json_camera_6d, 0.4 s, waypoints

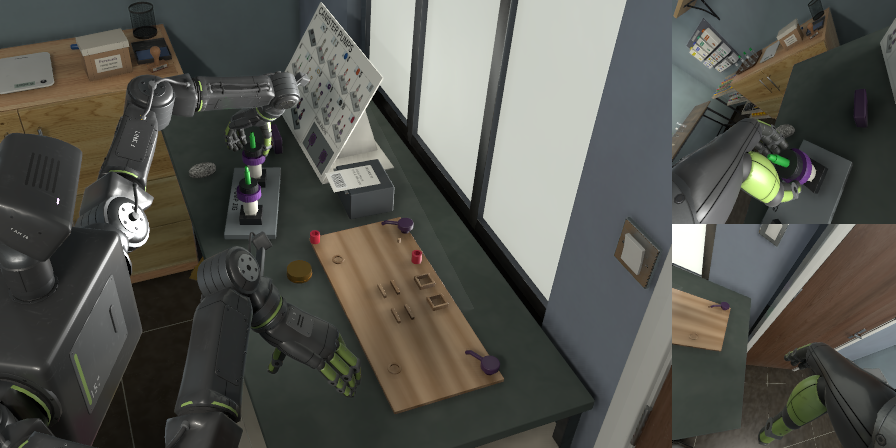R -34 216 1132, 0 76 65, 99 10 -11, 96, tips 15 -12 123, 21 106 124, 4 106 125, -13 107 122, -28 104 102. L -197 -185 1839, -1 75 66, 85 36 -40, 49, tips 15 -15 124, 21 -79 125, 4 -79 125, -13 -80 122, -28 -81 109. Base. Camera 1183, 0 -76 -65
{"right": {"position": [-0.034, 0.216, 1.132], "rotation": [0.146, -0.644, 0.751, 0.989, 0.097, -0.109], "gripper": 0.096, "thumb": [0.015, -0.012, 0.123], "index": [0.021, 0.106, 0.124], "middle": [0.004, 0.106, 0.125], "ring": [-0.013, 0.107, 0.122], "little": [-0.028, 0.104, 0.102]}, "left": {"position": [-0.197, -0.185, 1.839], "rotation": [0.533, -0.552, 0.641, 0.846, 0.356, -0.396], "gripper": 0.049, "thumb": [0.015, -0.015, 0.124], "index": [0.021, -0.079, 0.125], "middle": [0.004, -0.079, 0.125], "ring": [-0.013, -0.080, 0.122], "little": [-0.028, -0.081, 0.109]}, "base": [0.000, 0.000, 0.000]}

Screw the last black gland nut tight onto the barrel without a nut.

{"right": {"position": [-0.035, 0.217, 1.132], "rotation": [0.146, -0.645, 0.750, 0.989, 0.097, -0.110], "gripper": 0.096, "thumb": [0.015, -0.012, 0.123], "index": [0.021, 0.106, 0.124], "middle": [0.004, 0.106, 0.125], "ring": [-0.013, 0.107, 0.122], "little": [-0.028, 0.104, 0.102]}, "left": {"position": [-0.197, -0.185, 1.839], "rotation": [0.509, -0.562, 0.652, 0.861, 0.341, -0.378], "gripper": 0.035, "thumb": [0.015, -0.022, 0.125], "index": [0.021, -0.071, 0.125], "middle": [0.004, -0.070, 0.125], "ring": [-0.013, -0.071, 0.122], "little": [-0.028, -0.073, 0.109]}, "base": [0.000, 0.000, 0.000]}
